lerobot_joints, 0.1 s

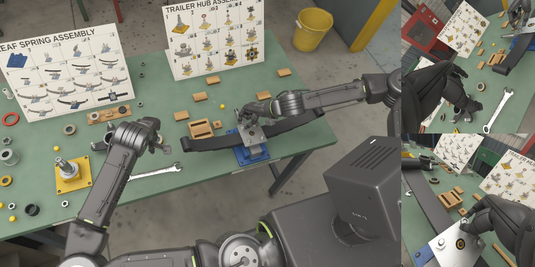R joints 98 37 -113 115 57 -37 78, 483 -3 121, -14 32 -94, 91 42 1, 5, tips 13 27 105, 13 53 106, 5 37 57, -8 34 51, -18 34 45. L joints 104 85 -93 122 89 -63 13, 452 310 233, 0 0 -100, -90 43 0, 45, tips 13 0 104, 13 -79 106, 6 -37 62, -8 -34 55, -18 -33 50. Torso joints 712. Base. Camera 41 323 988, 45 -17 -88, -30 -95 3
{"right_j1.pos": 98.0, "right_j2.pos": 36.9, "right_j3.pos": -112.5, "right_j4.pos": 114.8, "right_j5.pos": 57.2, "right_j6.pos": -36.9, "right_j7.pos": 78.3, "right_grip.pos": 6, "right_thumb_x.pos": 13.2, "right_thumb_y.pos": 27.1, "right_thumb_z.pos": 104.9, "right_index_x.pos": 13.4, "right_index_y.pos": 52.5, "right_index_z.pos": 105.9, "right_middle_x.pos": 5.2, "right_middle_y.pos": 37.0, "right_middle_z.pos": 57.2, "right_ring_x.pos": -8.1, "right_ring_y.pos": 34.5, "right_ring_z.pos": 50.8, "right_little_x.pos": -18.2, "right_little_y.pos": 33.6, "right_little_z.pos": 45.4, "left_j1.pos": 104.2, "left_j2.pos": 85.5, "left_j3.pos": -93.0, "left_j4.pos": 122.3, "left_j5.pos": 89.0, "left_j6.pos": -62.6, "left_j7.pos": 13.5, "left_grip.pos": 56, "left_thumb_x.pos": 12.8, "left_thumb_y.pos": 0.0, "left_thumb_z.pos": 104.4, "left_index_x.pos": 12.7, "left_index_y.pos": -78.7, "left_index_z.pos": 105.5, "left_middle_x.pos": 5.6, "left_middle_y.pos": -36.5, "left_middle_z.pos": 62.0, "left_ring_x.pos": -8.0, "left_ring_y.pos": -33.6, "left_ring_z.pos": 55.1, "left_little_x.pos": -17.7, "left_little_y.pos": -33.2, "left_little_z.pos": 49.7, "t1.pos": 711.7, "forward.pos": 0.0, "left.pos": 0.0, "turn_left.pos": 0.0}

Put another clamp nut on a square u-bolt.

{"right_j1.pos": 97.6, "right_j2.pos": 36.5, "right_j3.pos": -112.7, "right_j4.pos": 114.5, "right_j5.pos": 56.8, "right_j6.pos": -37.2, "right_j7.pos": 78.3, "right_grip.pos": 0, "right_thumb_x.pos": 14.4, "right_thumb_y.pos": 35.0, "right_thumb_z.pos": 103.3, "right_index_x.pos": 13.8, "right_index_y.pos": 44.4, "right_index_z.pos": 103.7, "right_middle_x.pos": 5.0, "right_middle_y.pos": 37.0, "right_middle_z.pos": 57.0, "right_ring_x.pos": -8.1, "right_ring_y.pos": 34.5, "right_ring_z.pos": 50.9, "right_little_x.pos": -18.0, "right_little_y.pos": 33.6, "right_little_z.pos": 45.3, "left_j1.pos": 104.2, "left_j2.pos": 85.5, "left_j3.pos": -93.0, "left_j4.pos": 122.3, "left_j5.pos": 89.0, "left_j6.pos": -62.6, "left_j7.pos": 13.5, "left_grip.pos": 56, "left_thumb_x.pos": 12.8, "left_thumb_y.pos": -0.1, "left_thumb_z.pos": 104.4, "left_index_x.pos": 12.7, "left_index_y.pos": -78.9, "left_index_z.pos": 105.5, "left_middle_x.pos": 5.6, "left_middle_y.pos": -36.4, "left_middle_z.pos": 61.3, "left_ring_x.pos": -8.1, "left_ring_y.pos": -33.6, "left_ring_z.pos": 54.4, "left_little_x.pos": -17.5, "left_little_y.pos": -33.2, "left_little_z.pos": 49.8, "t1.pos": 711.7, "forward.pos": 0.0, "left.pos": 0.1, "turn_left.pos": 0.0}
